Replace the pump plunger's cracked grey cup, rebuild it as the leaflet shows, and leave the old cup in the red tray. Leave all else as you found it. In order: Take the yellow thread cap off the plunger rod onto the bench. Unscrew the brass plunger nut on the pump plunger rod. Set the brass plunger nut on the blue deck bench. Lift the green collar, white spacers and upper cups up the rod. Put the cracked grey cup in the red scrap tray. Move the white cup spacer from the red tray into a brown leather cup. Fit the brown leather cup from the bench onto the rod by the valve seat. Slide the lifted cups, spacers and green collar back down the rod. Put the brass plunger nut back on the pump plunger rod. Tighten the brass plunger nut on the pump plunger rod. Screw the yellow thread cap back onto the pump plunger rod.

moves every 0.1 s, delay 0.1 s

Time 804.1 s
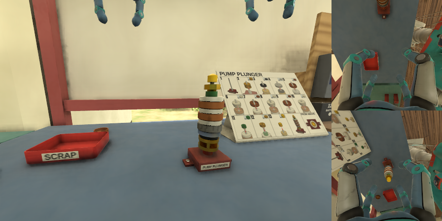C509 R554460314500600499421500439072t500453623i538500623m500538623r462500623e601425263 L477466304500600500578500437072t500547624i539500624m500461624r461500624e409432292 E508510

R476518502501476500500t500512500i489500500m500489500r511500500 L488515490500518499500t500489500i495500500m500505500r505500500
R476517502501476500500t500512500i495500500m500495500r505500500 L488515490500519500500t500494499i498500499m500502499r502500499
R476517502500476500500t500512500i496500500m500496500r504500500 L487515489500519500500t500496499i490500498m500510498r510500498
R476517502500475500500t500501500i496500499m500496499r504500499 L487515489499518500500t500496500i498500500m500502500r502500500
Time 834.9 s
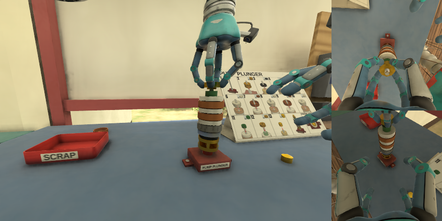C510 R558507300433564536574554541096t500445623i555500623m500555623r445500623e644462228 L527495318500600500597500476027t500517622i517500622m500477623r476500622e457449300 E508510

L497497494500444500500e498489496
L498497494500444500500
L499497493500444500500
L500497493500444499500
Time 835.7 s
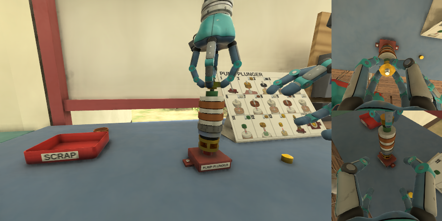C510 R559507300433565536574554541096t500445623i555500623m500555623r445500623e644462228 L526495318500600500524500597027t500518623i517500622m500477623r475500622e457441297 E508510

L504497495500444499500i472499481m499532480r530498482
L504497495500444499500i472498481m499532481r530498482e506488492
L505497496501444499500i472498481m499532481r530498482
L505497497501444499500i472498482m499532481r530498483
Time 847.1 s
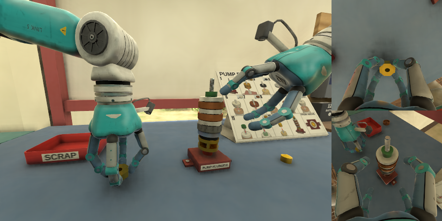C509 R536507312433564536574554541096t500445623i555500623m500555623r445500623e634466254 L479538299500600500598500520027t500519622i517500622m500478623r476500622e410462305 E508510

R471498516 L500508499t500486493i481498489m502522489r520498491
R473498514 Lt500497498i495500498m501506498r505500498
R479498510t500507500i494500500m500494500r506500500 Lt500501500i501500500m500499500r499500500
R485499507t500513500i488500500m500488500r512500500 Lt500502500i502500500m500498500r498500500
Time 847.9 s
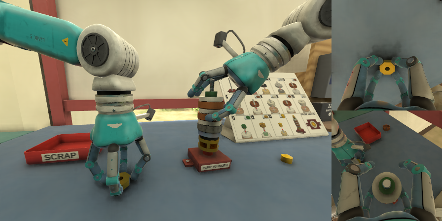C509 R524507319433564536574554541074t500458623i540500623m500546623r454500623e624468267 L479539299500600500598500520040t500526622i525500623m500473623r470500623e411463305 E508510

R500498499t500504500i496500500 L499493500r499500500
Rt500501500m500496500r503500500 L500491499t500502500
R501499499t500507499i489500498m500486499r514500499 L500489499t500506500i506500500m500494500r496500500
Rt500515496i478500493m500474495r526500495 L500486499t500514500i514500500m500486500r487500500
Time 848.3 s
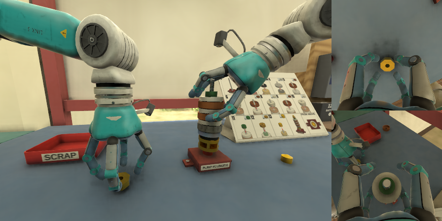C509 R524507319433564537574554541066t500464623i532500622m500544623r454500623e624468267 L478535299500600500598500520052t500533623i533500623m500467623r467500623e410462305 E508510

Rt500522492i470500487m500465489r536500489 L500484499t500521500i521500500m500479500r479500500
Rt500494501i508500502m500499500r502500500 L500485499t500519500i520500500m500481500r480500500
R501498499t500488504i519500505m500493500r510500500 L500488499i513500500r487500500
R501498499501499500500t500486504i522500505m500492500r512500500 L500491499
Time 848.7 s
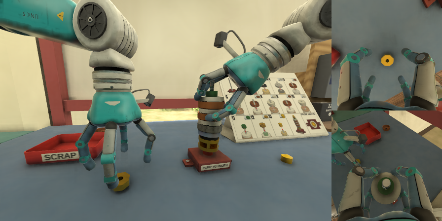C509 R524507319433564537574554541063t500467622i529500622m500544623r454500623e625468267 L479530299500600500598500520091t500553623i552500623m500448624r447500623e409458304 E508510

R500498499t500496501i509500501m500489499r514500499 L500493500
Ri502500500m500488499r515500499
R500498499500500499500i498500500m500486499r517500499
Rm500485498r518500498
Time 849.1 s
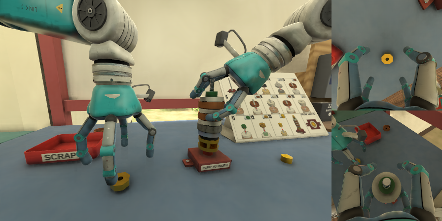C509 R524507319433565536574553542067t500463623i537500623m500544624r456500624e625468267 L479528299500600500598500520095t500554623i554500623m500446623r446500623e409458304 E508510

Rm500484498r519500497
Rm500482497r520500496
R500496499m500481497r522500496
R500492499m500480496r523500495
R500484499m500479496r524500495e500489498
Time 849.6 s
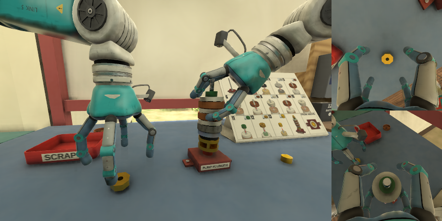C509 R524506319433565536574553542067t500463623i537500623m500544624r456500624e625468266 L479528299500600500598500520095t500554623i554500623m500446623r446500623e409458303 E508510

R500475499m500477495r525500494
R500471498m500476495r526500494
R500473499m500475494r527500493
R499481499m500474494r528500493
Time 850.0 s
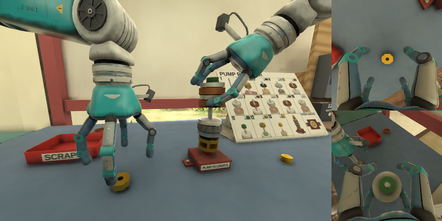C509 R524497319433565536574553542067t500463623i537500623m500544624r457500624e624462266 L479528299500600500598500520095t500554623i554500623m500446623r446500623e409458304 E508510

R499491499m500472493r529500492
Rm500471493r530500492
Rm500470492r531500491
Rm500469491
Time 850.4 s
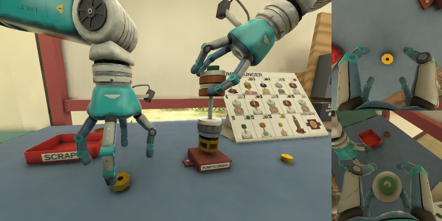C509 R524494319433565536574553542067t500463623i537500623m500544624r457500624e624461265 L479528299500600500598500520095t500554623i554500623m500446623r446500623e409458304 E508510

R500495498m500468491r532500490
R500489498m500467490r533500490
R500484499m500466489r534500489 L500498499501501499500
R500481499m500465489r535500489 L501496499502502497500
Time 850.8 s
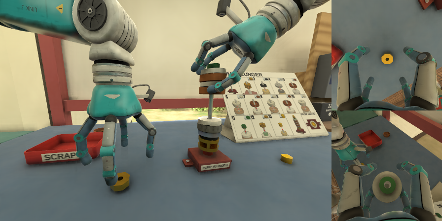C509 R524491319433565536574553542067t500463623i537500623m500544624r457500624e624460265 L479528299501600500598500520095t500554623i554500623m500446623r446500623e409458303 E508510

R500480499m500464488r536500488 L503494500503504494500
R500479499m500463487r537500487 L505492501504507491500
R501478499m500462487 L506490501506510488500e484497493
R503474498m500461486r538500486 L507489501507510487500
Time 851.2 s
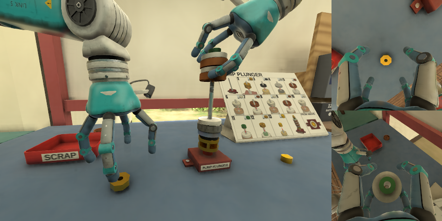C509 R524483319433565536574553542067t500463623i537500623m500543624r457500624e623456265 L480526300511599505599488512095t500554623i554500623m500446623r446500623e404457301 E508510

R512477496m500461485r539500485 L507489500507510487500
R523486493m500460485r540500485e515497482 L508489501508510487500
R534495491m500459485e523501473 L509489502509510487500
R541499489m500459484r541500484 L509490502509510487500
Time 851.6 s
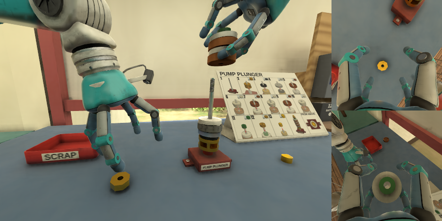C509 R531476317433565536574553542066t500463623i537500623m500543624r457500623e629455258 L484522301531594513595469494095t500554623i554500623m500446623r446500623e397458298 E508510

R544501488 L510490502510510487500
R545502488500500500500 L511490502510509488500
R545502488 L513490503511509488500
R545501489 L515490504511509488500
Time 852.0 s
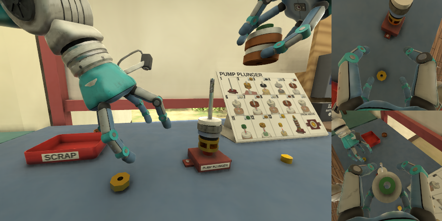C509 R553477312433564537574553542066t500463623i537500623m500543623r457500623e639458242 L490517302552582522584453473095t500554623i554500623m500446623r446500623e392461296 E508510

R542501489 L518490506512508488500
R539500490 L523490508512508488500
R531500492 L529491510511507490500
R521500494500500500500 L536493513508504493500e525511516
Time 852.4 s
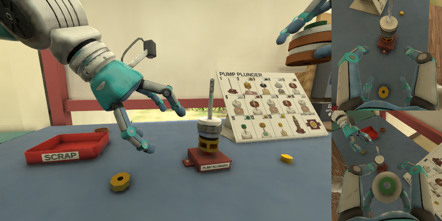C509 R568478308433564537574553542066t500463623i537500623m500543623r457500623e643459228 L499514306566570527573447457095t500554623i554500623m500446623r446500623e394467299 E508510

R512499496 L534496512505502496500e528508515
R506499498 L525497509502501498500e522504511
Re499497499 L514498505
hold
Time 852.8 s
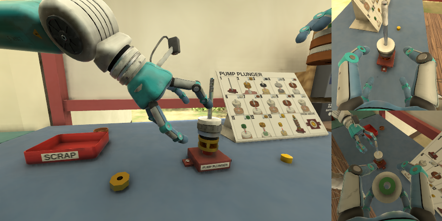C509 R573478307433564536574553542066t500463623i537500623m500543623r457500623e643457226 L511511311571564529569446452095t500554623i554500623m500446623r446500623e403467304 E508510

L501498499
hold
hold
hold
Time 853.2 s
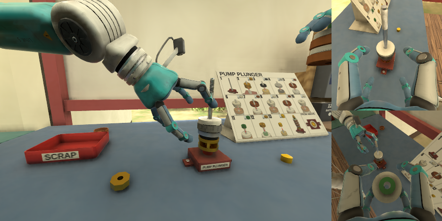C509 R573478307433564536574553542066t500463623i537500623m500543623r457500623e643457225 L512512311571564529569446452095t500554623i554500623m500446623r446500623e404468304 E508510

hold
L507499503
L515499507
L524499510
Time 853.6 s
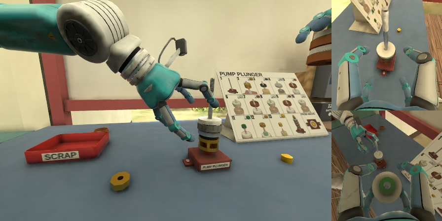C509 R573478307433564536574553542066t500463623i537500623m500543623r457500623e643457225 L516512313571564529569446452095t500554623i554500623m500446623r446500623e407469305 E508510

L530498512501500500500
L529499510
L524499508t500494500i496500500m500503500r504500500
L516498506t500486500i488500500m500511500r511500500
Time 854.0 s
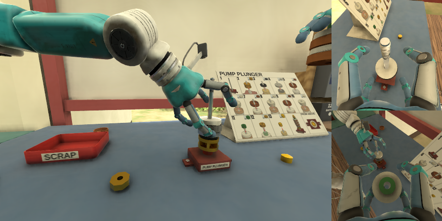C509 R573478307433564536574553542066t500463623i537500623m500543623r457500623e643457225 L527512317571564529569446451093t500553623i554500623m500446623r446500623e418470308 E508510

L511498504t500488500m500511500r512500500
Li488500500m500511500r512500500
Lt500497500i495500500m500499500r499500500
Lt500497500i495500500
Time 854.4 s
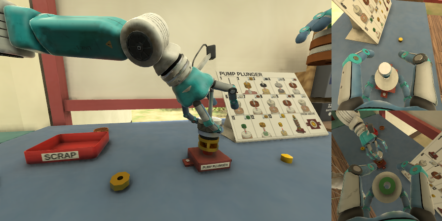C509 R573478307433564536574553542066t500463623i537500623m500543623r457500623e643457225 L530512319571564529569446451074t500541623i541500623m500454624r454500624e421470308 E508510

Lt500495500i496500500
Lt500495499i491500499m500510499r510500499
Lt500488497i481500495m500523496r523500496
Lt500481494i471500489m500534491r534500491
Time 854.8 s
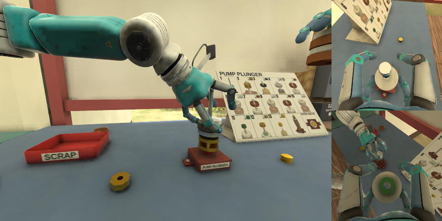C509 R573478307433564536574553542066t500463623i537500623m500543623r457500623e643457225 L530512319571564529569446451065t500534622i532500622m500456623r456500623e421470308 E508510

L499498499t500483494i475500489m500534489r535500489
Lt500509503i515500504m500507500r507500500
Lt500516505m500508500r508500500
Lm500509500r510500500
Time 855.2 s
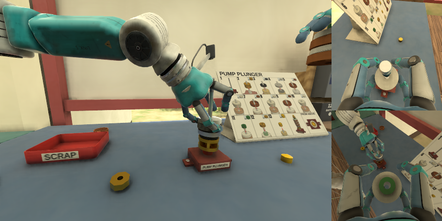C509 R573478307433564536574553542066t500463623i537500623m500543623r457500623e643457225 L529512319571564529569446451062t500531622i527500621m500456624r455500623e421470308 E508510

Li510500502m500512499r513500499
Lm500513499r514500499
Lm500515498r515500498
L500498499m500516498r517500498
L500494499m500517498r518500498
